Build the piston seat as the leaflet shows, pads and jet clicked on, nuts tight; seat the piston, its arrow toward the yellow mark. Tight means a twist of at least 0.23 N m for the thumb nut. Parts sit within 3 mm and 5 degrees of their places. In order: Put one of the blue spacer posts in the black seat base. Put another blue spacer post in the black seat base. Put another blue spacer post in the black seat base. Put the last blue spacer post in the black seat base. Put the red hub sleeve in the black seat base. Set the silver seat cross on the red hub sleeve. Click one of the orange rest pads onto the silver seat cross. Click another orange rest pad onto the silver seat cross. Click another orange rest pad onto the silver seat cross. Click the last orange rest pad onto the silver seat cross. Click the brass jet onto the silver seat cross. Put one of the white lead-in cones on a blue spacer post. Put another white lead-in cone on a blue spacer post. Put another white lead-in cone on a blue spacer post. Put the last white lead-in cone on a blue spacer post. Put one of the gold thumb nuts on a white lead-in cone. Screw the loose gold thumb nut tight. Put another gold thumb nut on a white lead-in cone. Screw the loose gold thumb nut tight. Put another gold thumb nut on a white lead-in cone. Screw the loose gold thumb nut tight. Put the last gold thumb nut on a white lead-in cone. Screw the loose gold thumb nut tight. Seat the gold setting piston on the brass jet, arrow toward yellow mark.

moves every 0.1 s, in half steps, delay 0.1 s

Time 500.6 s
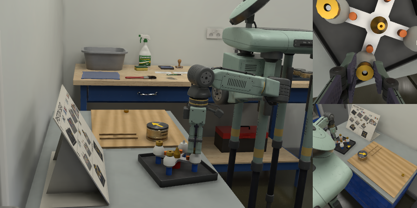C515 R539619554499600500514500599025e616576598

R500500503500558500500
R497500502500548500514
R495500504501528502513
hold
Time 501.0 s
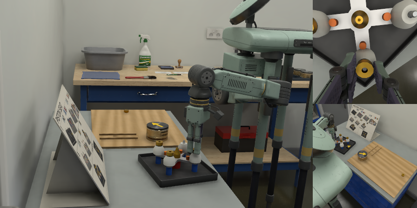C515 R541619554501600500555500584028e617578598

R498500501500502500500
R502500499
hold
hold
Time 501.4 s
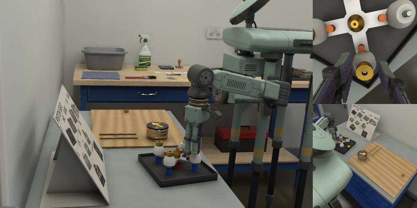C515 R540619555500600500557500582038e616578598

hold
R500480500e498482504
R498458504
R492446516
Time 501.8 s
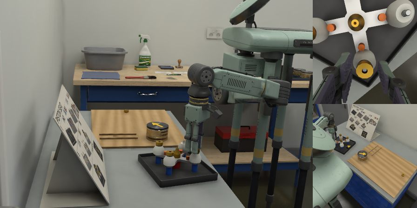C515 R540615555500600500556500583038e616575598

R486454532500498500503
R483470545500490500500
R478488555500480500500e502482506
R470500574500474500500e502482506
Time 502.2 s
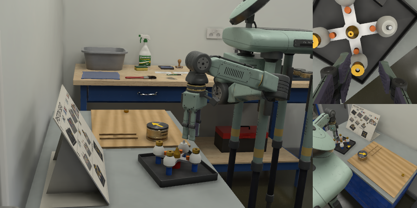C515 R537608562500600500553500585041e615573599

R461504593500472500500e496482505
R456504606501472502500e491482504
R454504610503470500500e485478503
R456502609503470500500e477474502
